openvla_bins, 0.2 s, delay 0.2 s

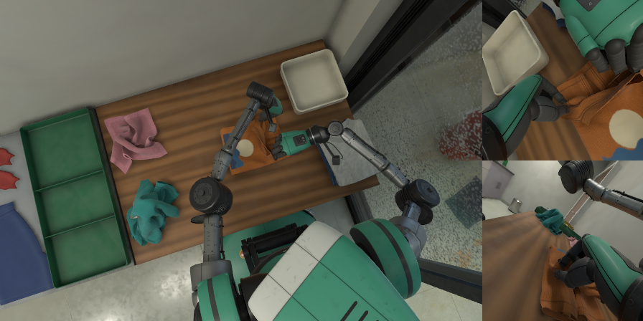R 119 -13 1129, -53 32 79, -79 16 -59, 0, tips 14 35 124, 17 49 125, 6 45 63, -10 43 56, -22 42 51. L 75 -147 1154, -39 28 88, -87 21 -45, 0, tips 15 -43 125, 16 -57 126, 6 -45 63, -10 -43 56, -22 -42 51. Base. Camera 1164, 0 -17 -99

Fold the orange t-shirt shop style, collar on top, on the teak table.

131 127 131 126 125 127 0 128 128 128 128 128 128 128 128 128 128 128 128 128 128 128 132 127 131 127 126 129 0 128 128 128 128 128 128 128 128 128 128 128 128 128 128 128 128 128 128
